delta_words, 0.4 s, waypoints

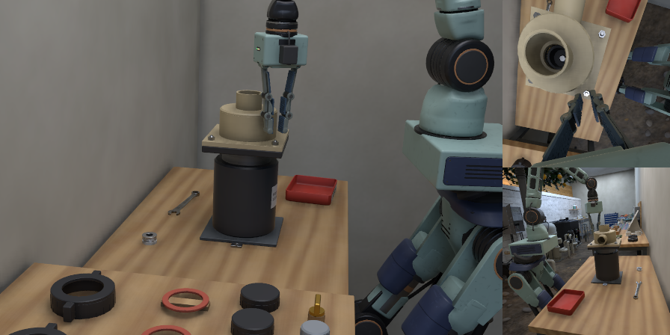R 65 299 1342, 0 100 0, 93 0 36, 20. Camera 571, 1 28 96, 100 -4 0

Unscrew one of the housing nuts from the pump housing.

R right 1 down 26 ccw 1
